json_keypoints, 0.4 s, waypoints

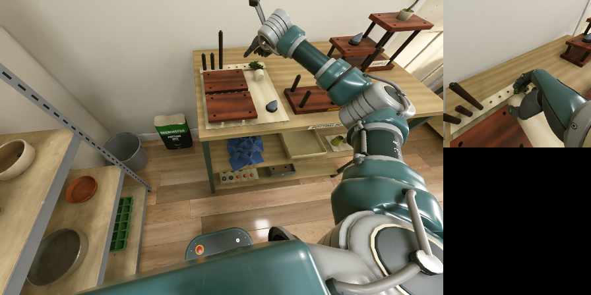R 755 -273 956, 52 37 -77, 57 -82 -1, 43, tips 15 18 125, 24 75 126, 6 76 126, -10 40 66, -21 39 60. Base. Camera 121 -18 1302, 51 -11 -85, -20 -98 0
{"arm": {"points": [693.3, -316.9, 1049.3, 737.4, -247.1, 956.8, 773.1, -298.5, 956.1], "thumb": [14.9, 17.8, 124.7], "index": [24.2, 75.0, 125.8], "middle": [5.9, 75.9, 125.8], "ring": [-9.6, 40.5, 66.4], "little": [-20.9, 38.8, 59.6]}, "base": [0.0, 0.0, 0.000]}

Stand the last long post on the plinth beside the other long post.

{"arm": {"points": [775.8, -235.7, 1027.3, 816.3, -160.7, 937.2, 856.5, -209.2, 936.9], "thumb": [14.8, 17.9, 124.7], "index": [24.2, 75.2, 125.8], "ring": [-9.6, 40.6, 65.9], "little": [-20.7, 38.7, 59.5]}}
